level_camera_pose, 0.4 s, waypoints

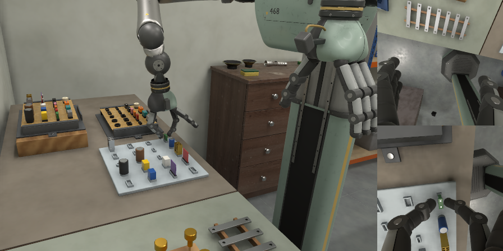R -65 401 944, 9 99 5, 90 -10 41, 12, tips 0 -16 145, 23 102 129, 0 14 147, -23 102 129. L 228 161 492, 1 100 0, -55 1 84, 126, tips 0 76 145, 23 -74 147, 0 -74 147, -23 -74 147. Base. Camera 433, 1 37 93, 100 -3 0
R484600486509599505590490541012t500500500i500500500m500500500r500500500 L557540373501600500445501584126t500500500i500500500m500500500r500500500 B500500500

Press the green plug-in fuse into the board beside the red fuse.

R484602486509599505590490541000t500508500i500501500m500491500
